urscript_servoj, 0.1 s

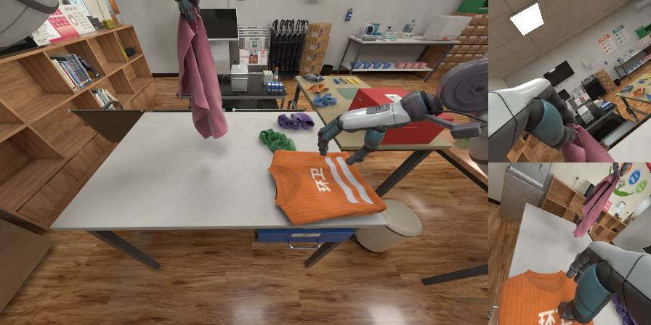R joints 61 67 -15 126 95 -75 -15, 571 -270 1036, 5 8 -100, 50 86 9, 52, tips 21 22 153, 29 94 154, 6 95 155. L joints 127 50 -65 117 48 -74 57, 776 131 1335, 56 -10 -82, -81 14 -57, 1, tips 18 -45 153, 29 -66 156, 6 -67 154. Torso joints 403. Base. Head 0 46. Camera 228 1 1355, 70 0 -72, 0 -100 0
servoj([1.0655, 1.1756, -0.2606, 2.2002, 1.6631, -1.3048, -0.2605]) # right
rq_move(143) # right
set_thumb([0.021, 0.022, 0.153]) # right
set_index([0.029, 0.094, 0.154]) # right
set_middle([0.006, 0.095, 0.155]) # right
servoj([2.2141, 0.8700, -1.1396, 2.0405, 0.8399, -1.2946, 0.9937]) # left
rq_move(253) # left
set_thumb([0.018, -0.045, 0.153]) # left
set_index([0.029, -0.066, 0.156]) # left
set_middle([0.006, -0.067, 0.154]) # left
set_torso([0.403])
set_base([0.000, 0.000, 0.0000])
set_head([-0.0008, 0.8002])

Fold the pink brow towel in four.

servoj([1.0627, 1.1773, -0.2586, 2.1996, 1.6648, -1.3032, -0.2626]) # right
set_thumb([0.021, 0.021, 0.153]) # right
set_middle([0.006, 0.095, 0.154]) # right
servoj([2.2149, 0.8681, -1.1400, 2.0406, 0.8387, -1.2963, 0.9946]) # left
rq_move(255) # left
set_thumb([0.024, -0.075, 0.141]) # left
set_index([0.029, -0.042, 0.146]) # left
set_middle([0.007, -0.060, 0.150]) # left
set_base([0.000, 0.026, -0.0001])
